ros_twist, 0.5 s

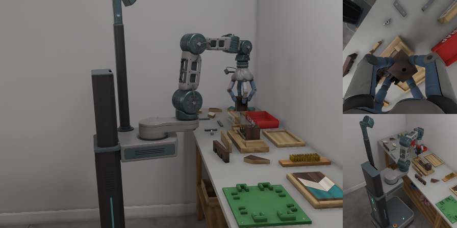R 539 58 1066, 0 0 -100, 98 -18 0, 49, tips 0 -35 157, 42 0 157, 0 33 157, -43 0 157. Base. Camera -193 -1597 1407, 21 95 -22, 98 -22 -3

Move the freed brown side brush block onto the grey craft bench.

twist: {linear: {x: 0.029, y: 0.108, z: 0.003}, angular: {x: 0.00, y: 0.00, z: 0.00}}
gripper: {position: 0.034}
thumb: {thumb_x: 0.000, thumb_y: 0.000, thumb_z: 0.000}
index: {index_x: 0.000, index_y: 0.000, index_z: 0.000}
middle: {middle_x: 0.000, middle_y: 0.000, middle_z: 0.000}
ring: {ring_x: -0.001, ring_y: -0.002, ring_z: -0.001}
cmd_vel: {linear: {x: 0.000, y: 0.000}, angular: {z: 0.000}}
